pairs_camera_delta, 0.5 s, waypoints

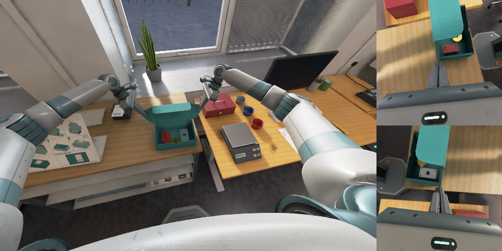R 67 -104 824, -40 62 67, -16 -77 62, 2. L -258 -63 796, 40 52 75, 15 77 -62, 2. Base. Head -9 52. Camera 756, 0 -61 -79

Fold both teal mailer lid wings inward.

R: position x=+0 y=+6 z=-3 rotation rx=+0.4 ry=+5.4 rz=+6.5 grip=-2 | L: position x=+1 y=+5 z=-6 rotation rx=-0.3 ry=-5.4 rz=-7.0 grip=-2 | base forward=+0 left=+0 turn_left=+0.0
